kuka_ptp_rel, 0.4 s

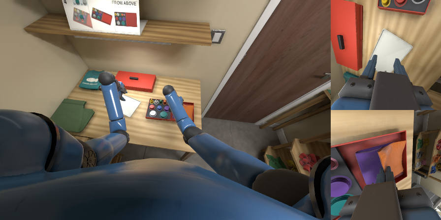R joints -30 32 62 -25 -108 24, 553 -52 56, 0 -47 -88, 0 -88 47, 6. L joints 21 19 109 6 -114 -108, 535 367 171, 26 0 -97, -97 0 -26, 49. Torso joints 687. Base. Camera 97 9 796, 50 7 -86, 14 -99 0

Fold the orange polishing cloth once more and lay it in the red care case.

R: PTP_REL {A1 -1.59, A2 1.90, A3 -5.11, A4 0.11, A5 1.95, A6 2.83}
R: GRIP(0.0)
